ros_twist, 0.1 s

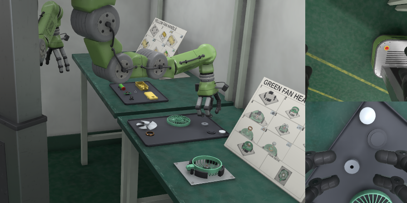R 632 -295 58, 1 -18 -98, -99 -16 1, 46, tips 19 -31 131, 18 31 130, -18 30 130, -18 -31 130. L 406 426 156, 0 0 -100, 0 -100 0, 126, tips 18 74 147, 18 -74 147, -18 -74 147, -18 74 147. Base. Camera -843 -1190 745, 73 59 -35, 64 -76 5

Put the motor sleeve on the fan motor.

right_twist: {linear: {x: 0.014, y: 0.008, z: -0.063}, angular: {x: 0.00, y: 0.00, z: 0.08}}
right_gripper: {position: 0.046}
right_thumb: {thumb_x: 0.000, thumb_y: 0.000, thumb_z: 0.000}
right_index: {index_x: 0.000, index_y: 0.000, index_z: 0.000}
right_middle: {middle_x: 0.000, middle_y: 0.000, middle_z: 0.000}
right_ring: {ring_x: 0.000, ring_y: 0.000, ring_z: 0.000}
left_twist: {linear: {x: 0.000, y: 0.000, z: 0.000}, angular: {x: 0.00, y: 0.00, z: 0.00}}
left_gripper: {position: 0.126}
left_thumb: {thumb_x: 0.000, thumb_y: 0.000, thumb_z: 0.000}
left_index: {index_x: 0.000, index_y: 0.000, index_z: 0.000}
left_middle: {middle_x: 0.000, middle_y: 0.000, middle_z: 0.000}
left_ring: {ring_x: 0.000, ring_y: 0.000, ring_z: 0.000}
cmd_vel: {linear: {x: 0.000, y: 0.000}, angular: {z: 0.00}}
